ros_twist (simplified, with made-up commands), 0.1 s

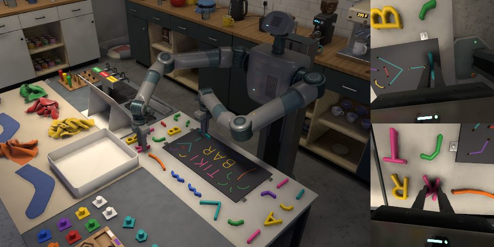R 726 -340 17, 0 -1 -100, 10 100 -1, 34. L 386 -193 25, 1 0 -100, -100 0 -1, 10. Base. Camera 1480 904 1171, -54 -62 -57, -75 66 -1

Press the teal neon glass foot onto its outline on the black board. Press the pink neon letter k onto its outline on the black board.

right_twist: {linear: {x: 0.000, y: 0.000, z: 0.000}, angular: {x: 0.00, y: 0.00, z: 0.00}}
right_gripper: {position: 0.020}
left_twist: {linear: {x: 0.003, y: -0.003, z: 0.033}, angular: {x: 0.00, y: 0.00, z: 0.00}}
left_gripper: {position: 0.000}
cmd_vel: {linear: {x: 0.000, y: 0.000}, angular: {z: 0.00}}
